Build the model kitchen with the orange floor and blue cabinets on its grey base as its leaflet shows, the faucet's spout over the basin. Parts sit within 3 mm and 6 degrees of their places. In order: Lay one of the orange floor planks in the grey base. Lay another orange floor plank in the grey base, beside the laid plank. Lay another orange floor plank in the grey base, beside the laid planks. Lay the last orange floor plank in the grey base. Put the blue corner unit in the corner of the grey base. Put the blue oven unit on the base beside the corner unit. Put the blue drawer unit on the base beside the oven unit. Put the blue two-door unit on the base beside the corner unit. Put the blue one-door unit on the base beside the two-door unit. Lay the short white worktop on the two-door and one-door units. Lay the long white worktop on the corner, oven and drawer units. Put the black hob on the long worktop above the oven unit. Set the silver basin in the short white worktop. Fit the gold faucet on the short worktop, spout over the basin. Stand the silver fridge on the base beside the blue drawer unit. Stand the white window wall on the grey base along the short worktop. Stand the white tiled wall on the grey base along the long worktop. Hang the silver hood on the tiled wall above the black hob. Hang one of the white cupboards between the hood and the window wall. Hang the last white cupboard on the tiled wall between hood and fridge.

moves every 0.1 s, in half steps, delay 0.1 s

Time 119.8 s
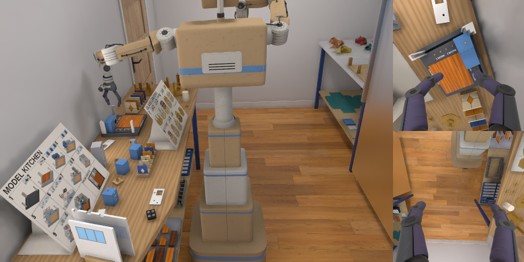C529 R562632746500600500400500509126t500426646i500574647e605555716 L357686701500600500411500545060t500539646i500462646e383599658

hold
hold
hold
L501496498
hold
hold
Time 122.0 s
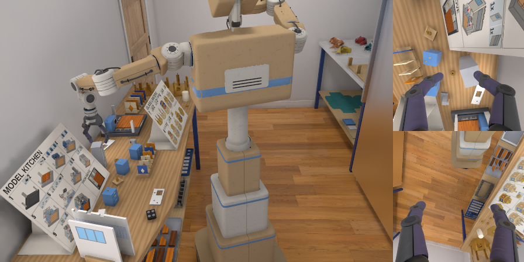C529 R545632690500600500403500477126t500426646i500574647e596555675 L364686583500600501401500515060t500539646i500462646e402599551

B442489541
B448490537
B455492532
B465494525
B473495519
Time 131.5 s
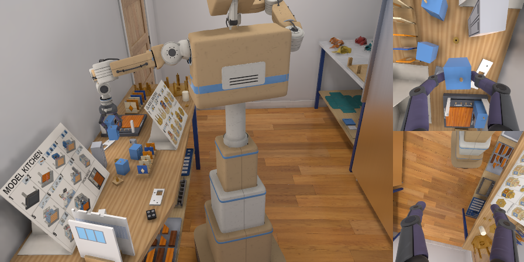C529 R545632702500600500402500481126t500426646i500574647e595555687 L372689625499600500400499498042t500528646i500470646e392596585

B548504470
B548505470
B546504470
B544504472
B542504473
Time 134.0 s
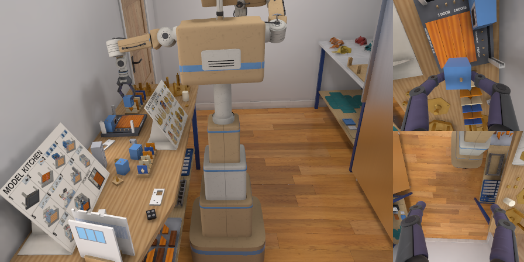C529 R562632757500600500400500508126t500426646i500574647e605555727 L374689730500600500403499526042t500528646i500470646e383596682

L456508475500492500500
L432522463500486500500
L415536455502482501500
L414548457502480501500
L429558461502482501500
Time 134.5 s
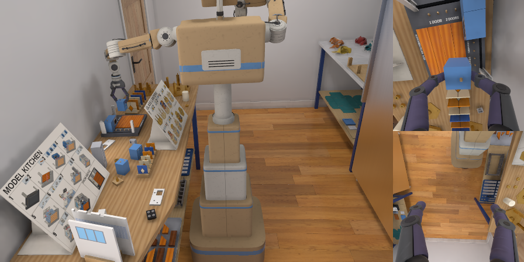C529 R562632757500600500400500508126t500426646i500574647e605555727 L360694724500600500401500517042t500528646i500470646e383599682

L457554473500488503500
L481542482
L496522492
hold
hold
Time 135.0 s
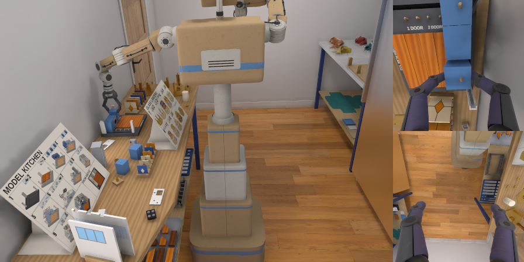C529 R562632757500600500400500508126t500426646i500574647e605555727 L349707718500600501400500508042t500528646i500470646e388610690

hold
L504496495500500500500
hold
hold
hold
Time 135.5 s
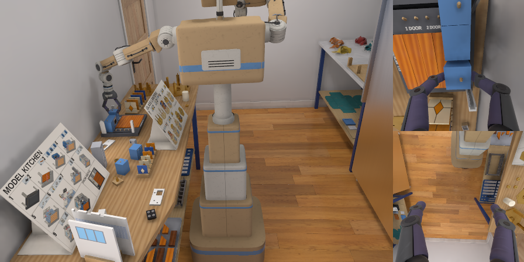C529 R562632757500600500400500508126t500426646i500574647e605555727 L349707718500600500400500508042t500528646i500470646e388611691

hold
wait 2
L508492496
hold
L507494495
hold
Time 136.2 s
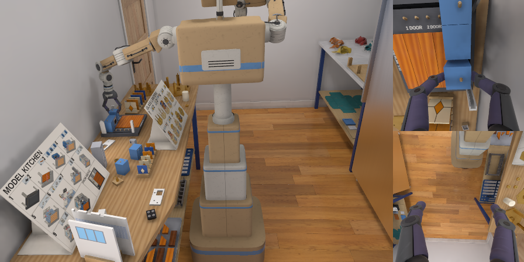C529 R562632757500600500400500508126t500426646i500574647e605555727 L349707719500600500400500508042t500528646i500470646e388611691

hold
hold
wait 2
L510508488498498496500
L504510485e526516560
L498504493501500498500e522510549
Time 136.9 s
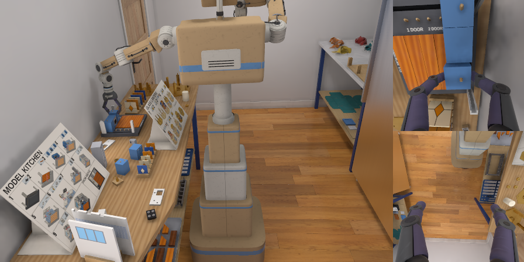C529 R562632757500600500400500508126t500426646i500574647e605555727 L350709717502600500400502507042t500528646i500470646e389612693

L497502497
L504508495
L505510494
hold
hold
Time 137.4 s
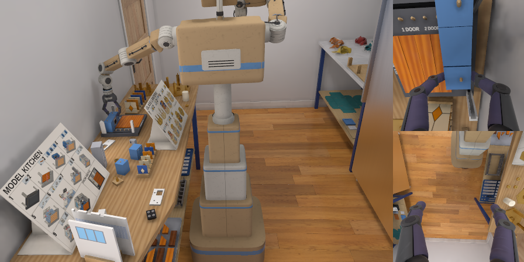C529 R562632757500600500400500508126t500426646i500574647e605555727 L349712717502600500400502508042t500528646i500470646e392614699

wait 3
Lt500489497i500518495
Lt500501500i500501500
Lt500502500i500498500
Lt500504500i500496500
hold
hold
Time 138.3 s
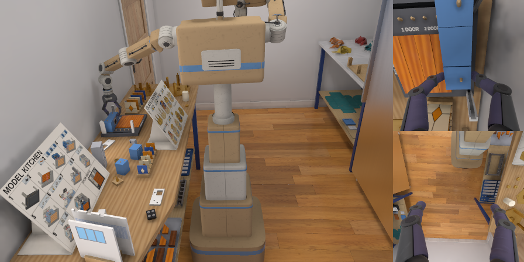C529 R562632757500600500400500508126t500426646i500574647e605555727 L348711717501600500400501508047t500531646i500467646e392614699

Lt500502500
Lt500502500
L507486495
L509472495e487486484
L511460493e473478457
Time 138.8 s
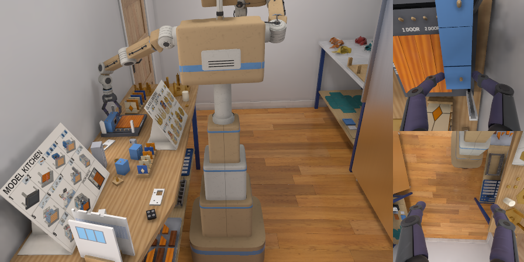C529 R562632757500600500400500508126t500426646i500574647e605555727 L349711717502600500400502508052t500534646i500466646e392614699

L518458494500504500500e466472431
L522458498502508501500e466464427
L535466498502510501500e471458443
L542474495500514500500t500504500i500496500e480450464
L552480493500522500500e483446473
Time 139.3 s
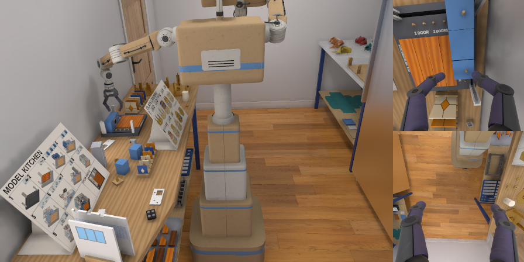C529 R562632757500600500400500508126t500426646i500574647e605555727 L353702717500600500401500513053t500535646i500465646e385605684

L560486492501526498500e488458477
L563488489500528497500e494478475
L557490487501526498500
L550492486500522500500
L537494489500514500500
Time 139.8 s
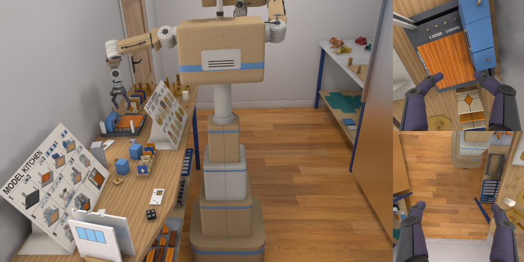C529 R562632757500600500400500508126t500426646i500574647e605555727 L367700716500600500406500535060t500538646i500462646e382597676

L521496493
L508496496501502498500
hold
hold
B498500500
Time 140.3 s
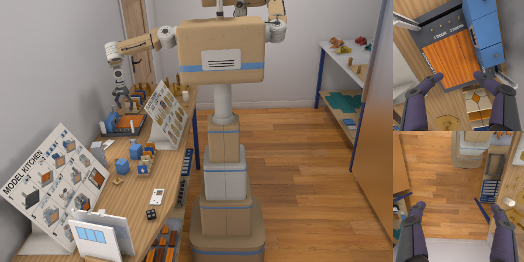C529 R562632757500600500400500508126t500426646i500574647e605555727 L370700715500600500408500540060t500538646i500462646e382599673

B492500500
B482500500
B472500500
B462500500
B453500500
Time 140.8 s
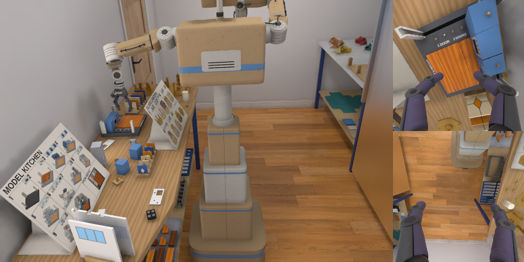C529 R561632749500600500400500508126t500426646i500574647e605555720 L369700707500600500408500539060t500538646i500462646e382599665

B444500499
B439500499
B434500500
B431500500
B428500500
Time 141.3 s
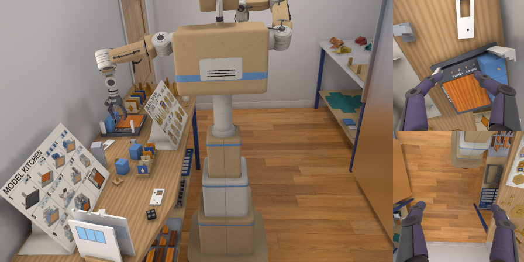C529 R559632718500600500400500508126t500426646i500574647e602555691 L367700676500600500408500540060t500538646i500462646e380599637

B429500500
B430500500
B433500500
B438500500
B445500499
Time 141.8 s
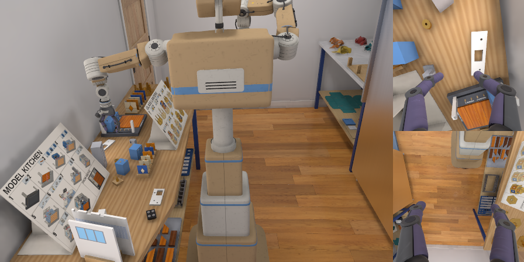C529 R556632685500600500400500508126t500426646i500574647e599555655 L364700643500600500408500540060t500538646i500462646e376599601

B453500499
B460500500
B470500500
B480500500
hold
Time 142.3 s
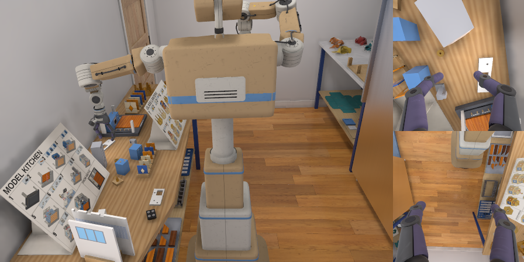C529 R554632660500600500400500509126t500426646i500574647e597555632 L362700619500600500408500540060t500538646i500462646e374599578

hold
hold
hold
hold
hold
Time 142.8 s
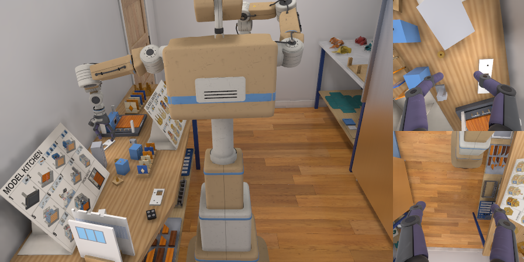C529 R554633660500600499400500509126t500426646i500574647e597555629 L362700619500600500408500540060t500538646i500462646e374599576

hold
hold
hold
hold
hold
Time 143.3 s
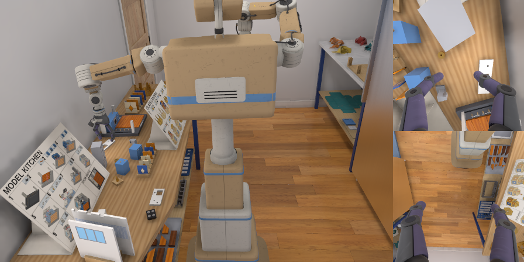C529 R554632660500600500400500509126t500426646i500574647e597555629 L362700619500600500408500540060t500538646i500462646e374599576

L528502491e503516490
L558508488500498500500e507530475
L594514486500496500500e508532478
L612516485500496500500
L624520487500496500500
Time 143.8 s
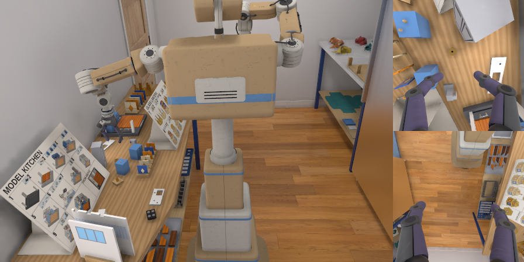C529 R554632660500600500400500509126t500426646i500574647e597555629 L375703617500600500408500538060t500538646i500462646e375603572

L617520489501496498500e507524513
L591520489
L559516491
L531508494
L511500496500500500500
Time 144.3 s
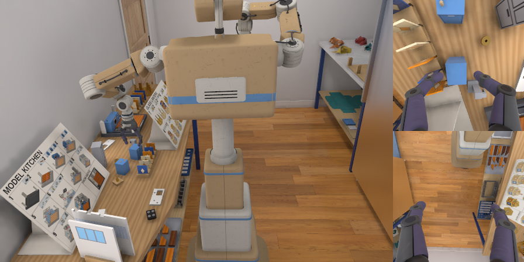C529 R554632660500600500400500509126t500426646i500574647e597555630 L398708615500600500407500536060t500538646i500462646e378610573

hold
hold
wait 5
L500498497
L497498497
hold
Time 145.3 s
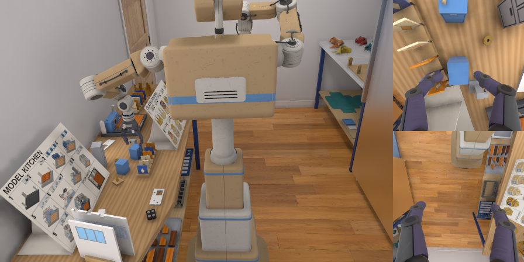C529 R554632660500600500400500509126t500426646i500574647e597555629 L398709615500600500407500536060t500538646i500462646e378611573

hold
hold
L503498497
hold
hold
hold
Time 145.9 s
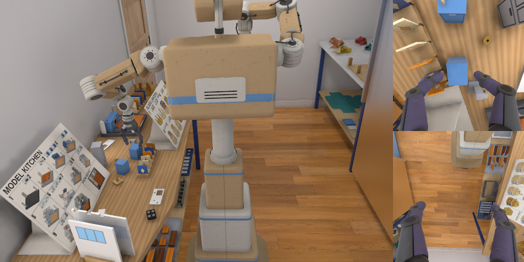C529 R554632660500600500400500509126t500426646i500574647e597555629 L398709615500600500407500536060t500538646i500462646e378611573

L503516497500498500500
L505536497
L507538498
L504526498
L503512497
